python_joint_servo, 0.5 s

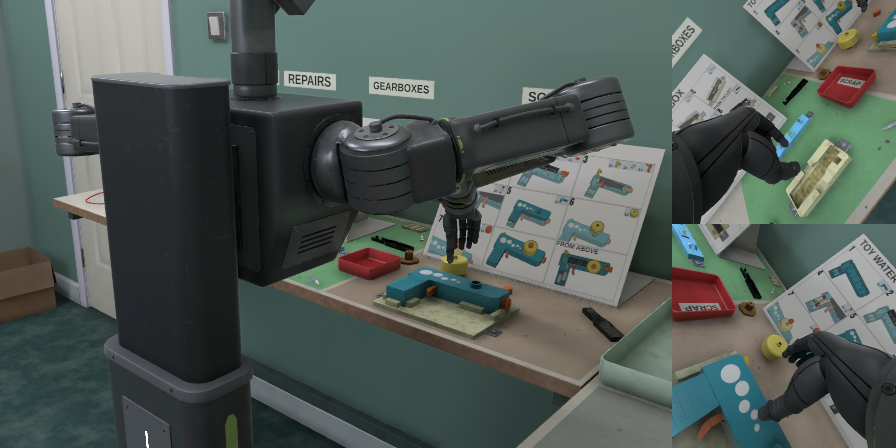R joints 104 35 -121 118 50 -50 79, 491 -59 888, 0 0 -100, 92 40 0, 71, tips 12 -2 105, 18 81 106, 4 81 105, -11 81 102, -23 79 90. L joints 119 99 -122 134 70 -57 25, 401 334 937, 0 0 -100, -97 26 0, 13, tips 13 -21 104, 13 -58 105, 6 -36 62, -9 -33 55, -18 -33 50. Torso joints 679. Base. Camera -602 -738 1323, 71 64 -29, 67 -74 -1
right.servo_j([1.818, 0.608, -2.107, 2.059, 0.864, -0.874, 1.381])
right.gripper.move(0.071)
right.move_thumb(0.012, -0.002, 0.105)
right.move_index(0.018, 0.081, 0.106)
right.move_middle(0.004, 0.081, 0.105)
right.move_ring(-0.011, 0.081, 0.102)
right.move_little(-0.023, 0.079, 0.090)
left.servo_j([2.085, 1.733, -2.135, 2.336, 1.214, -0.992, 0.440])
left.gripper.move(0.013)
left.move_thumb(0.013, -0.021, 0.104)
left.move_index(0.013, -0.058, 0.105)
left.move_middle(0.006, -0.036, 0.062)
left.move_ring(-0.009, -0.033, 0.055)
left.move_little(-0.018, -0.033, 0.050)
torso.move(0.679)
base.move(0.000, 0.000, 0.000)

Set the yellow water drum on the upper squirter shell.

right.servo_j([1.799, 0.523, -2.115, 1.696, 1.620, -0.491, 0.166])
right.move_thumb(0.013, -0.003, 0.105)
right.move_ring(-0.011, 0.082, 0.102)
right.move_little(-0.023, 0.082, 0.089)
left.move_middle(0.005, -0.036, 0.062)
left.move_ring(-0.009, -0.034, 0.055)
